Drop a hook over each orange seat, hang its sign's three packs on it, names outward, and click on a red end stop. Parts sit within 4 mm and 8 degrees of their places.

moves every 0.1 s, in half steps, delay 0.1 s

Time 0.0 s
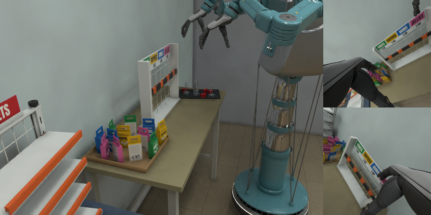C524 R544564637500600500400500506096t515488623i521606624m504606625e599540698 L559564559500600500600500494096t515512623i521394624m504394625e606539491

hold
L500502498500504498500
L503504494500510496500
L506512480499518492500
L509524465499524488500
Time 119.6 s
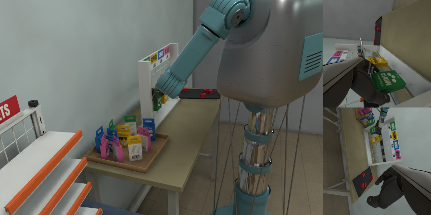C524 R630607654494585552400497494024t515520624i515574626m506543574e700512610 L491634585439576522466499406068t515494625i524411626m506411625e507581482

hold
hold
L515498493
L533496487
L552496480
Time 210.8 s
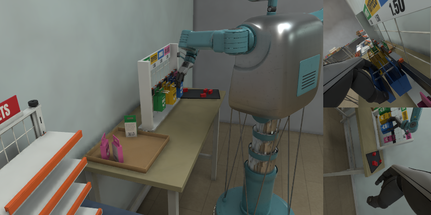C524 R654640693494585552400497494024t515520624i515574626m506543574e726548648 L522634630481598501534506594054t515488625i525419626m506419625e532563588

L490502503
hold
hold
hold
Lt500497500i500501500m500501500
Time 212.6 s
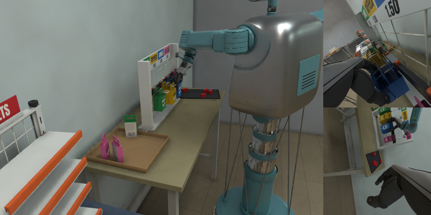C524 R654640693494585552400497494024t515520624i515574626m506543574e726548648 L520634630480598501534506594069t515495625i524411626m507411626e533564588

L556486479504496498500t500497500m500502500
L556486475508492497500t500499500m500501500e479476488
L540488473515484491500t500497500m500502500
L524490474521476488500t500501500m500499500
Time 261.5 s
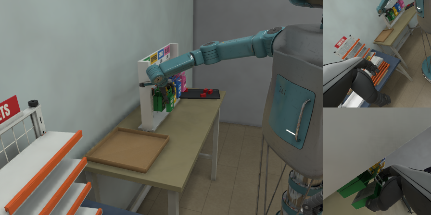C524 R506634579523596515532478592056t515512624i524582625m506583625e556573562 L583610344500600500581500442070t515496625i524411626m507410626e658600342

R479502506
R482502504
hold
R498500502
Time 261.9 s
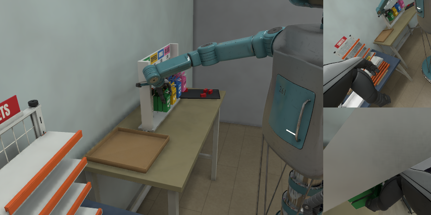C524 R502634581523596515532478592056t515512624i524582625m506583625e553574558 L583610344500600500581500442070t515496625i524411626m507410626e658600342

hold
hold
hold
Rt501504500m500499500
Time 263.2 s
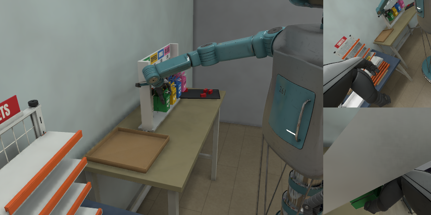C524 R502634581523596515532478592068t515506624i524588625m506589625e552574558 L583610344500600500581500442070t515496625i524411626m507410626e658600342

hold
hold
R517496493
R537492485
R558488479e538480551
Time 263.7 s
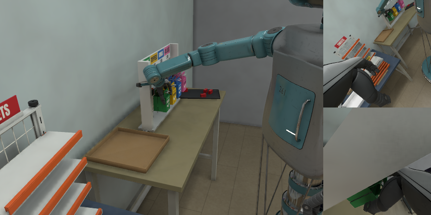C524 R504634580523596516532478592070t515504624i524589625m506589625e553574559 L583610344500600500581500442070t515496625i524411626m507410626e658600342

R573488474e537460553
R585492469e538454549
R589498468e535458541
R575502474e529470531
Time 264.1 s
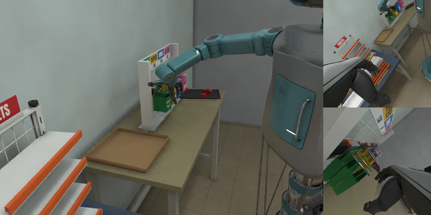C524 R519632574522596516531477592070t515504624i524589625m506589625e562567570 L583609344500600500581500442070t515496625i524411626m507410626e658600342

R554502481e520482520
R529500488
hold
hold
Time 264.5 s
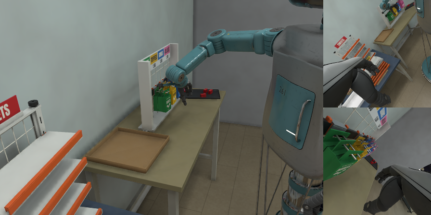C524 R529632571522596516532478592070t515504624i524589625m506589625e566563575 L583610344500600500581500442070t515496625i524411626m507410626e658600342

hold
R500500500500502500500 B500497499
B500489495
B499479490
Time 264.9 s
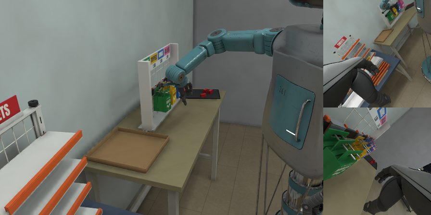C524 R529632571523596516533478592070t515504624i524589625m506589625e566563575 L583610345500600500581500442070t515496625i524411626m507410626e658600342

B498468485
B498457481
B498449478
B497442475
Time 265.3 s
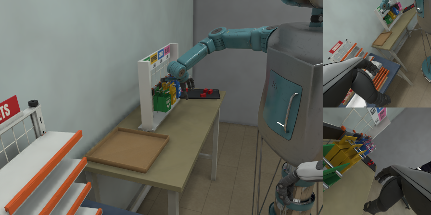C524 R533632592523596514537477590070t515504624i524589625m506589625e570563590 L576610363500600500578500438070t515496625i524411626m507410626e651600354

B497438472
B496435471
B496434471
B496435471
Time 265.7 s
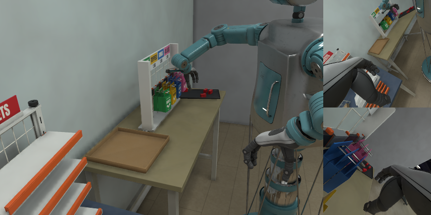C524 R542632627524596512545478587070t515504624i524589625m506589625e578563622 L565610396500600500573500431070t515496625i524411626m507410626e640600380

B497439472
B497444474
B497450477
B498458481
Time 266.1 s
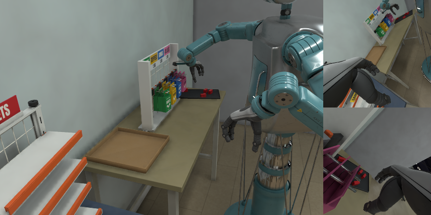C524 R554632661525596510552478583070t515504624i524589625m506589625e590563653 L558610428500600500567500426070t515496625i524411626m507410626e631600406

B499468486
B499479491
B499490496
hold
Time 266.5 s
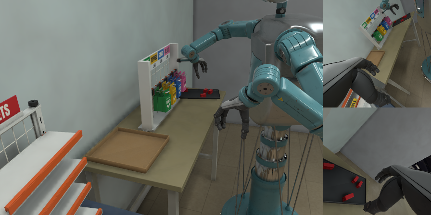C524 R561632676526596509555478581070t515504624i524589625m506589625e597563670 L555609444500600500564500423070t515496625i524411626m507410626e627600421

hold
hold
hold
hold
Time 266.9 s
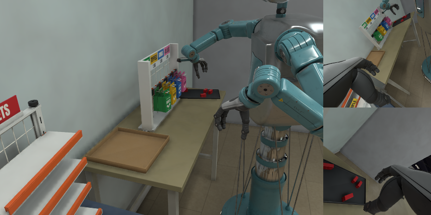C524 R561632676526596509555478581070t515504624i524589625m506589625e597563670 L555610443500600500564500423070t515496625i524411626m507410626e627600422

hold
R500500500
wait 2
R500500502498496504500t500505500i500496500m500496500
R500500504493490509500t500511500i500490500m500490500
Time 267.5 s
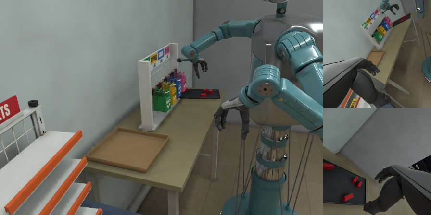C524 R561632676526596509555478581070t515504624i524589625m506589625e597563670 L555610443500600500564500423070t515496625i524411626m507410626e627600422

R499502508489482515500t500513500i500488500m500488500
R499504514486476519500t500512500i500488500m500488500
R496506522486474521500t500510500i500489500m500488500
R493508530486474523500t500508500i500495500m500495500
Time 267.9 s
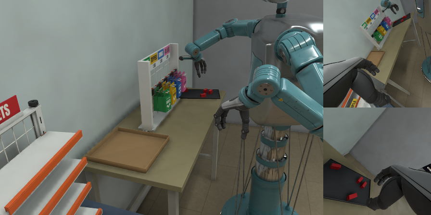C524 R560633678516599505546489588046t515516624i524577625m506578625e605561673 L555610443500600500564500423070t515496625i524411626m507410626e627600422

R491512535486472521500t500502500i500496500m500495500
R490516541488472521500t500503500
R488522549490470521500t500501500i500498500
R483530557492470521500
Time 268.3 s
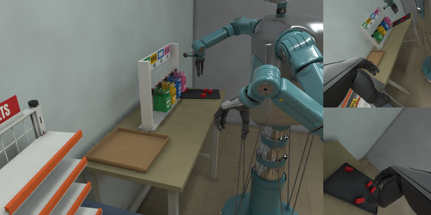C524 R558635685500600496528504596032t515523624i524570625m506570625e617559675 L555610443500600500564500423070t515496625i524411626m507410626e627600422

R474538566496470520500t500501500
R465546573500468520500
R451546574506468519500
R442546571508470519500
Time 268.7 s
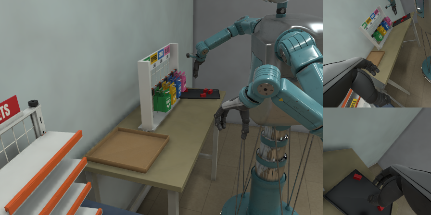C524 R552643698487599491505510599030t515524624i524569625m506569625e622559676 L555610443500600500564500423070t515496625i524411626m507410626e627600422

R436548561509470517500
R442548549509470515500
R459548533507476511500
R479544516505484508500
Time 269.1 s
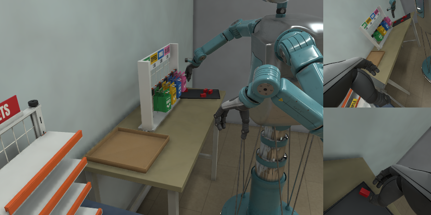C524 R539653711478597492481503598030t515524624i524569625m506569625e613564674 L555610443500600500564500423070t515496625i524411626m507410626e627600422

R492528505504492504500
hold
R498502500
hold
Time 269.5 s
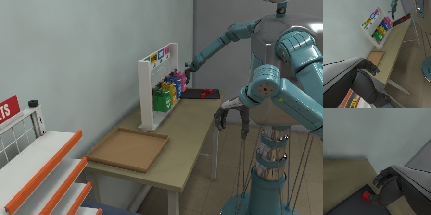C524 R537659713476597493473500596030t515524624i524569625m506569625e609568673 L555610443500600500564500423070t515496625i524411626m507410626e627600422

R500504500
R500516500e486506497
R500530500502498502500e483510492
R498542500
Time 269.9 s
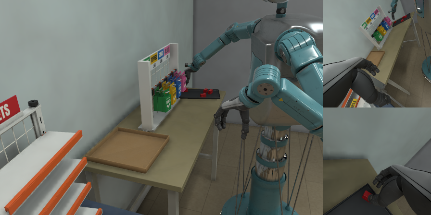C524 R537660713475597493474500596030t515524624i524569625m506569625e608568673 L555610443500600500564500423070t515496625i524411626m507410626e627600422

R500548500500500500500t500503500i500497500m500497500
R500542500i500499500m500499500
R500532500t500508498i499497499m500497499
R500518500t500501500i500499500m500499500
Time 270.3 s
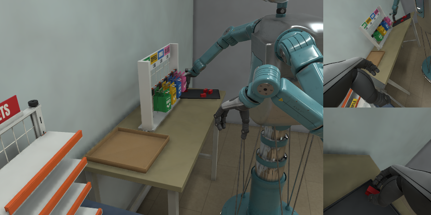C524 R536669713475597493473500596026t515526624i524567625m506567625e604574670 L555610443500600500564500423070t515496625i524411626m507410626e627600422

Rt500505499i500497500m500497499
Rt500499501i500500501m500499501
Rt500501500m500499500
Rt500505499i500497499m500497499
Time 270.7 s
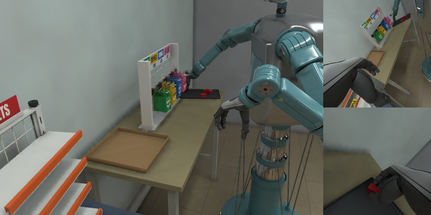C524 R536672713475597493473499596021t515530624i524566626m506565625e602576669 L555610443500600500564500423070t515496625i524411626m507410626e627600422

Rt500503500i500494500m500496500
Rt500503501m500496501
Rt500497501i500496500m500497501
Rt500499500i500499500m500499500
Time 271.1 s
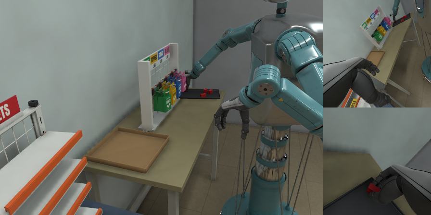C524 R536671713475597494473499596015t515532625i524562626m506562626e602575669 L555610443500600500564500423070t515496625i524411626m507410626e627600422

Rt500507498i499497499m500498499
Rt501514496i499495498m500496498
Rt501516495i499493498m500494497
hold
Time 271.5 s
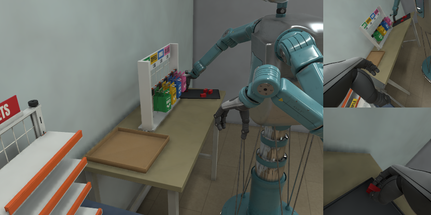C524 R536671713475597493473499596012t515533624i524561625m506561625e602575669 L555610443500600500564500423070t515496625i524411626m507410626e627600422

Rt501514495i499492497m500493497
hold
hold
Rt502514496m499493497
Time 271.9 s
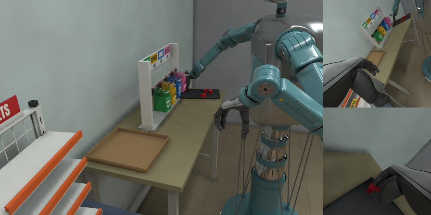C524 R536672713475597493473499596012t515534624i524560625m507561625e602575669 L555610443500600500564500423070t515496625i524411626m507410626e627600422

hold
hold
hold
R500480498
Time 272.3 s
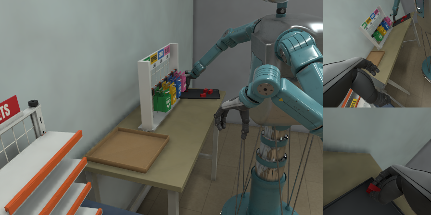C524 R536672713475597493473499596012t515534624i524560625m506561625e602576669 L555610443500600500564500423070t515496625i524411626m507410626e627600422

R500462498502498500500
R503450494506492503500
R509450485512484505500
R517458467517476508500
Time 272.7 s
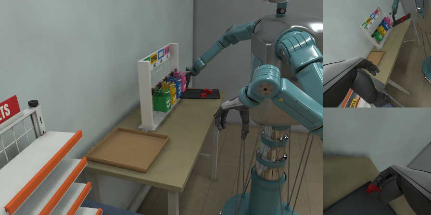C524 R537664712474596496469496595012t515534624i524560625m506561625e607571672 L555610443500600500564500423070t515496625i524411626m507410626e627600422

R524470450519472510500
R526478434519470510500
R529484424519468512500
R527488416517466512500
